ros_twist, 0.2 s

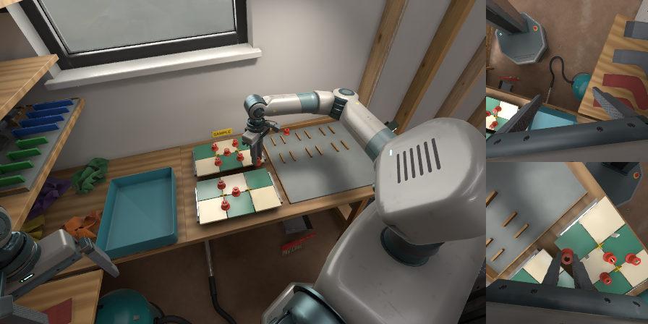R 606 -185 134, 1 -1 -100, -21 98 -1, 26. L 435 479 315, 0 0 -100, 0 100 0, 128. Base. Camera 88 289 817, 56 -43 -70, -65 -75 -6

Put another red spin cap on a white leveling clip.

right_twist: {linear: {x: -0.135, y: 0.168, z: -0.001}, angular: {x: 0.01, y: 0.00, z: 0.67}}
right_gripper: {position: 0.000}
left_twist: {linear: {x: 0.000, y: 0.000, z: 0.000}, angular: {x: 0.00, y: 0.00, z: 0.00}}
left_gripper: {position: 0.128}
cmd_vel: {linear: {x: 0.000, y: 0.000}, angular: {z: 0.00}}
